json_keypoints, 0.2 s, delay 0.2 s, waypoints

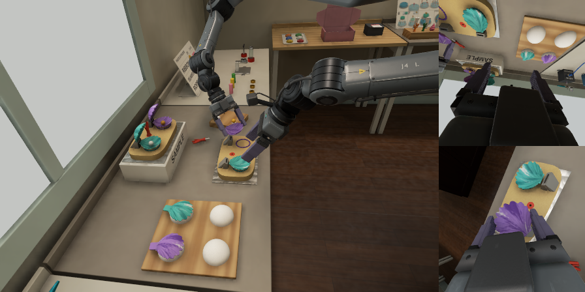R 379 -60 115, -22 61 -77, 97 8 -21, 76. L 448 212 235, 49 -33 -81, 55 83 -1, 88. Base. Camera 716 748 690, -25 -76 -60, -93 37 -8
{"right": {"points": [405.0, -133.2, 207.1, 332.2, -64.4, 125.4, 426.0, -56.6, 105.0]}, "left": {"points": [389.6, 251.7, 331.5, 478.3, 256.9, 234.3, 418.4, 166.8, 235.1]}, "base": [0.0, 0.0, 0.000]}

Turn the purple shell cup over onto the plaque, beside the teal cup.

{"right": {"points": [378.3, -123.6, 188.6, 308.4, -76.8, 91.0, 397.7, -48.1, 86.0]}, "left": {"points": [391.5, 251.6, 334.2, 477.9, 259.7, 235.3, 418.1, 169.6, 234.7]}, "base": [-0.2, -0.1, 0.000]}
